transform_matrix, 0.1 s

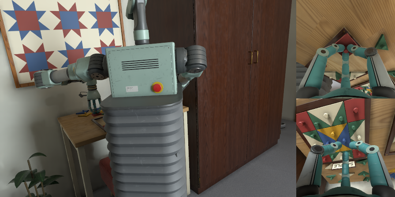R 524 58 99, 0 0 -100, 0 100 0, 22, tips 0 -19 146, 16 9 146, -16 9 146. L 353 417 67, 0 1 -100, 87 48 0, 8, tips 0 13 146, 10 -6 146, -10 -6 145. Base. Camera -844 -152 462, 95 17 -26, 15 -99 -9
right matrix: -1.000 -0.001 -0.003 0.524 -0.001 1.000 -0.002 0.058 0.003 -0.002 -1.000 0.099; gripper: 0.022; thumb: 0.000 -0.019 0.146; index: 0.016 0.009 0.146; middle: -0.016 0.009 0.146
left matrix: -0.485 0.875 0.001 0.353 0.875 0.485 0.005 0.417 0.004 0.003 -1.000 0.067; gripper: 0.008; thumb: 0.000 0.013 0.146; index: 0.010 -0.006 0.146; middle: -0.010 -0.006 0.145
base: 0.000 0.000 0.000

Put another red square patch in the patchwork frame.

right matrix: -1.000 -0.001 -0.003 0.524 -0.001 1.000 -0.003 0.058 0.003 -0.003 -1.000 0.099; index: 0.017 0.009 0.146; middle: -0.017 0.009 0.146
left matrix: -0.492 0.870 0.001 0.346 0.870 0.492 -0.004 0.395 -0.005 -0.001 -1.000 0.064; gripper: 0.000; thumb: 0.000 0.006 0.142; index: 0.001 0.000 0.140; middle: -0.001 0.000 0.140
